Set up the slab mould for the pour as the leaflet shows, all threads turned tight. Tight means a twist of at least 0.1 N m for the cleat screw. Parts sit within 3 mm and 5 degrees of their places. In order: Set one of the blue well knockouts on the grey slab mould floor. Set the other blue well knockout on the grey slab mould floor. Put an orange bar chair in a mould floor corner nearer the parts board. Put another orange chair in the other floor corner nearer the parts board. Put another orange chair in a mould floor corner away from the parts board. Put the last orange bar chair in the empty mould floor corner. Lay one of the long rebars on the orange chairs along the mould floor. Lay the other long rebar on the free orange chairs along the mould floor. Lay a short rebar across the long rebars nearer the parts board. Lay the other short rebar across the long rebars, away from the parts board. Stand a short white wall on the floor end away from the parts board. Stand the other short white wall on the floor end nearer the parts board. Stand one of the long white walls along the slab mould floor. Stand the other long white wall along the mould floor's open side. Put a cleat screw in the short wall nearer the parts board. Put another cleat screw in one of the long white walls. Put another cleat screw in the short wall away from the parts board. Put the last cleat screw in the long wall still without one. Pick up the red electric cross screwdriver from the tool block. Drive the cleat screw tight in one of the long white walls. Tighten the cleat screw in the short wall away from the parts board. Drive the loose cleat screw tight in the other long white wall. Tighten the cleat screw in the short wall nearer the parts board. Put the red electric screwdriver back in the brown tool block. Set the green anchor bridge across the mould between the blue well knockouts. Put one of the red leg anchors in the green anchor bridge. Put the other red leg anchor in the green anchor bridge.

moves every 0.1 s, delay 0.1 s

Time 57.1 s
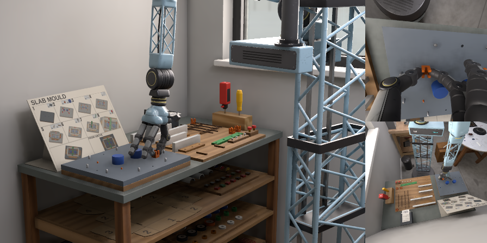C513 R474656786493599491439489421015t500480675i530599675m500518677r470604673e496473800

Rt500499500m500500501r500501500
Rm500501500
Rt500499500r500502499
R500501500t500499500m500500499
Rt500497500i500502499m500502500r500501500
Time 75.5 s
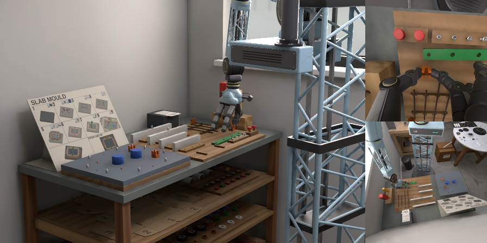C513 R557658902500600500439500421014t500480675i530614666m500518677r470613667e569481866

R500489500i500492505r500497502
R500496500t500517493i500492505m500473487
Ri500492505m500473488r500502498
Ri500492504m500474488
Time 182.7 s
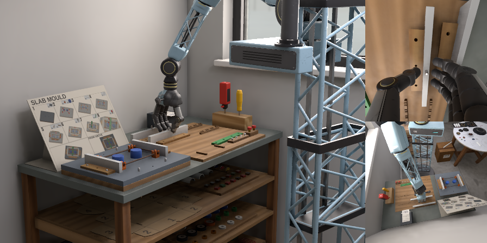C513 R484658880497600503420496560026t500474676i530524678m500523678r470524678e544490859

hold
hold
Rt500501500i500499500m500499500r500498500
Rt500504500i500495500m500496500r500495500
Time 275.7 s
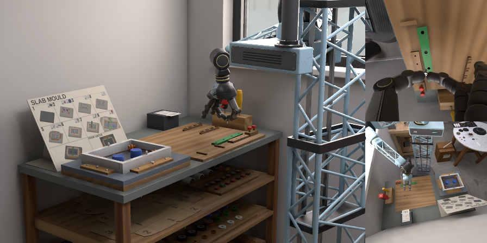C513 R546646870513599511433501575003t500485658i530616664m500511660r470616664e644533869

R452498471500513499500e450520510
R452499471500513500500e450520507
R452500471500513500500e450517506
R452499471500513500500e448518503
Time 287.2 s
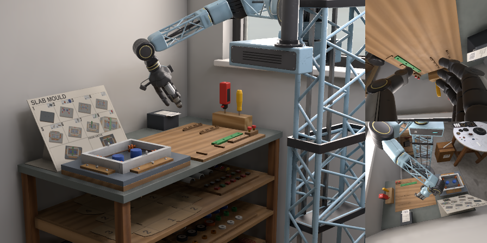C513 R492625878547584528462491592060t500456676i530538678m500539678r470539678e562518871

R535491541502489495500t500502500i500501500m500501500r500501500e526481506
R536493540501489495500t500498500e528486506
R535493541501489495500e528485505
R536492541502489495500e527484504
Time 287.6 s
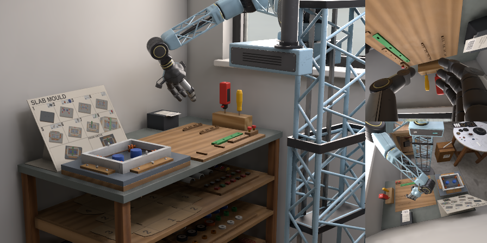C513 R507622895547580536447493585054t500460676i530538678m500538678r470538678e574511874

R535493540502489495500e527485503
R535492540502488494500e527484502
R536493541502488494500e527483501
R536493540502489495500e528486501
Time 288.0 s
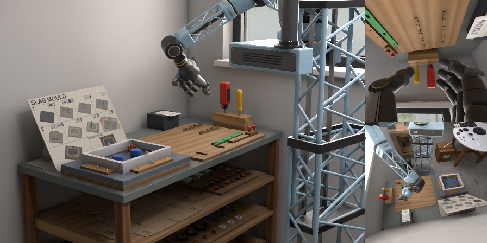C513 R521619912547576546434495575057t500459676i530539678m500539678r470539678e585505875

R535493540502489495500e528486500
R535493540501489495500e527486499
R530497535501491496500e522490499
R523504525501494498500e516497500
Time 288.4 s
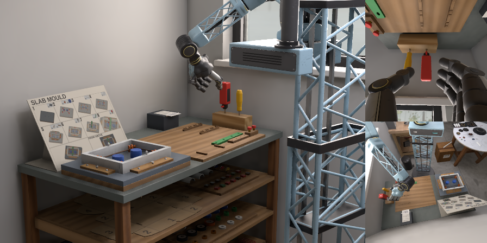C513 R536617928544572554423500564057t500459676i530539678m500539678r470539678e596499875

R513508514501497499500e508504501
R504505506
hold
hold
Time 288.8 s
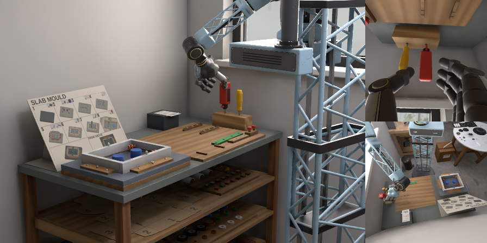C513 R540619934543571556420500561057t500459676i530539678m500539678r470539678e601499875

hold
R506508507
R511517513
R514522517
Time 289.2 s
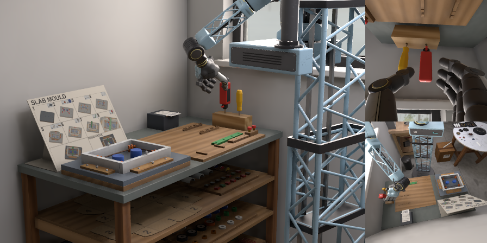C513 R542621935543571556421500561057t500459676i530539678m500539678r470539678e601500875

R512520517e504518503
R512518515
R512518514
R511517514
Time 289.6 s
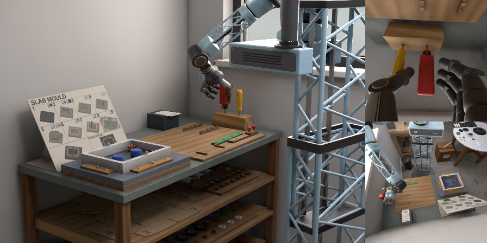C513 R547629942543571556421500561057t500459676i530539678m500539678r470539678e603506876

R509515512
R505509507500500500500
hold
R500500500
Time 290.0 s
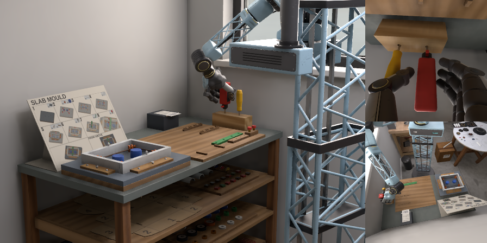C513 R550634946543571556421500561057t500459676i530539678m500539678r470539678e603510877

R500500499t500501500i500498500m500498500r500498500
Rt500505500i500495500m500495500r500495500
hold
Rt500505500i500495500m500495500r500495500
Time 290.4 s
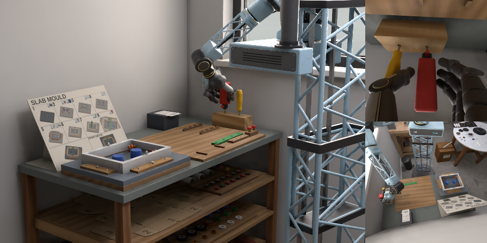C513 R550634946543571556421500561053t500461676i530536678m500536678r470536678e603510877

Rt500505500i500495500m500495500r500495500
Rt500505500i500495500m500495500r500495500
Rt500505500i500495500m500495500r500495500
Rt500505500i500495500m500495500r500495500
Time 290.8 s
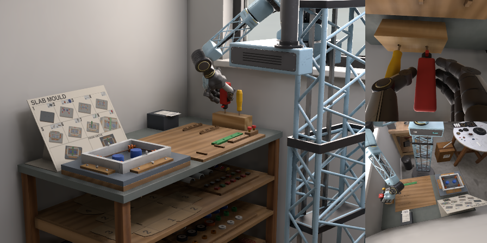C513 R550634946543571556421500561041t500466676i530531678m500531678r470531678e603510877

Rt500499500i500495500m500499500r500495500
Rt500505499i500498499m500497499r500498499
Rt500517495i500493498m500492498r500493498
Rt500528490i500488496m500487496r500488496
R500497500t500529488i500486495m500485495r500486495e504501500
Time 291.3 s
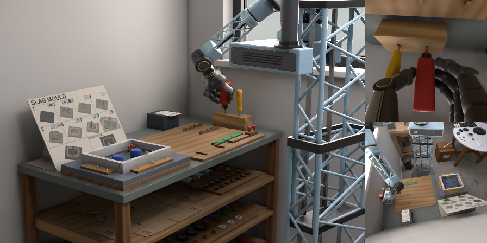C513 R550634946543571556421500561038t500468676i530528678m500529678r470528678e603510877

R500486500t500529488i500484495m500483495r500484495
R500474500t500528489
R500465500e505476497
R500463499e508475496
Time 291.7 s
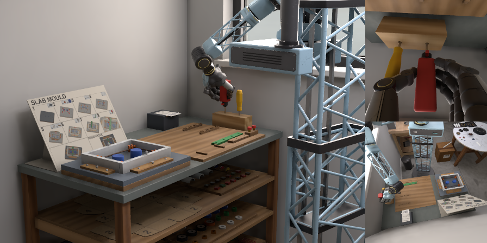C513 R550630946543571556421500561036t500470675i530528678m500529678r470528678e605507876

R500465500e507477496
R500470500
R499482499
R499492500
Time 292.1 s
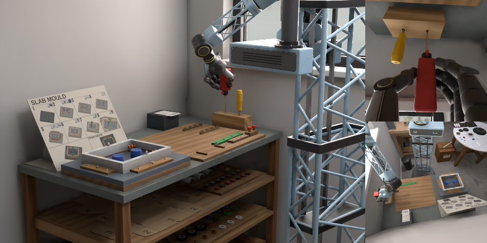C513 R550616946543571556421500561036t500470675i530528678m500529678r470528678e608497875

hold
hold
R490499487
R479499475e489499500
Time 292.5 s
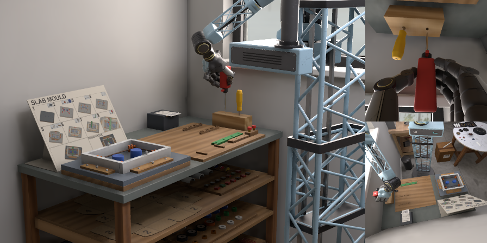C513 R550614946543571556421500561036t500470675i530528678m500529678r470528678e607496874

R468499463e482502501
R465500459e478501500
R463500456499500500500e473499499
R462499456e472501499
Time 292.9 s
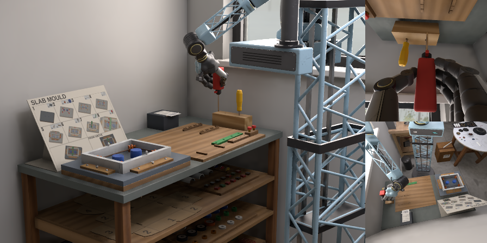C513 R539614933543571556421500561036t500470675i530528678m500529678r470528678e601496875

R462499455e471503499
R463500455e469503498
R463500456499501501500e467504497
R462499456e467504496
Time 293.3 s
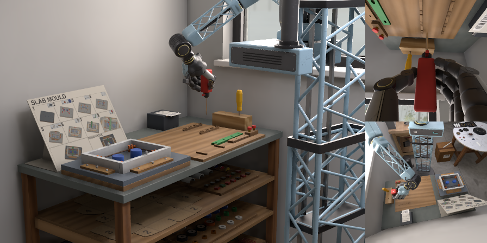C513 R524614915543571556420500561036t500470675i530528678m500529678r470528678e589497874

R462499456e468507496
R463500455e467508495
R463499456e464507493
R463499456499500500500e464508492
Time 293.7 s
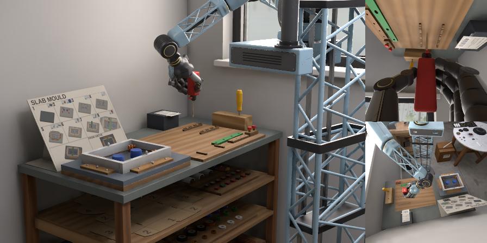C513 R509614897542572555421500561036t500470675i530528678m500529678r470528678e575500872

R463499456e462508490
R463500456e463508489
R463500455
R462500455e453494479
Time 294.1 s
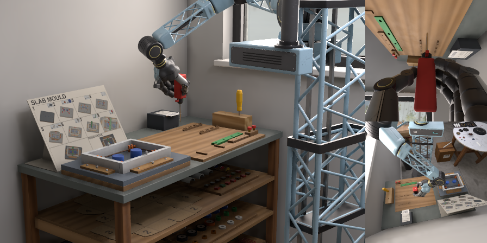C513 R494614879542572555421500561036t500470675i530528678m500529678r470528678e560503869

R462499455499500501500
R463498456
R464499455e458498475
R463499456e455495470
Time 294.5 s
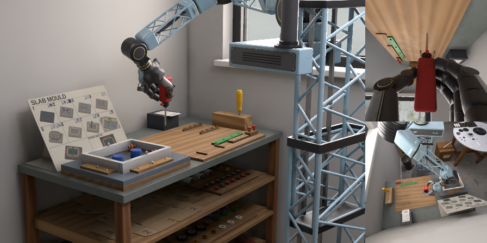C513 R478614861542573554421500561036t500470675i530528678m500529678r470528678e541502860

R462499455e459499471
R463499455e463507473
R464499456499500500500e461503468
R464500456e460495462
